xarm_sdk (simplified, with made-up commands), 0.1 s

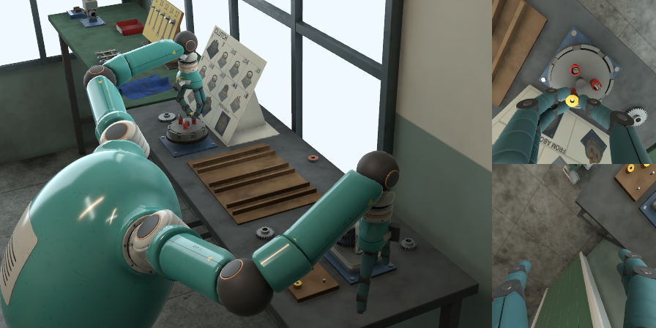R 430 -475 225, 0 1 -100, 65 76 1, 126, tips 0 -75 146, 12 74 147, -12 74 147. L 375 633 107, 1 0 -100, -64 77 -1, 10, tips 0 14 146, 12 -13 147, -12 -13 147. Base. Camera -108 -1412 1070, 27 83 -49, 94 -33 -4
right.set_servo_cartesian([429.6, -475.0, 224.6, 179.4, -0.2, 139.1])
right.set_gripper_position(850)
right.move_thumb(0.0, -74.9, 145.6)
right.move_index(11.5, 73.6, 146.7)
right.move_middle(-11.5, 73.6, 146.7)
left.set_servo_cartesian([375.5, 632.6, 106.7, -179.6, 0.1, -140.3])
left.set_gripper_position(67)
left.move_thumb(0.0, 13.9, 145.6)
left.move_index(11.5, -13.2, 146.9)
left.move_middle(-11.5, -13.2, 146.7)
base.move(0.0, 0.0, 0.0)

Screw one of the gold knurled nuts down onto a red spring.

right.set_servo_cartesian([429.7, -475.1, 225.0, 179.4, -0.2, 139.1])
left.set_servo_cartesian([376.3, 632.8, 106.6, -180.1, 0.2, -167.8])
left.set_gripper_position(0)
left.move_thumb(0.0, 0.6, 139.8)
left.move_index(11.5, -2.0, 142.6)
left.move_middle(-11.5, -1.1, 142.3)
base.move(-0.1, 0.1, 0.0)
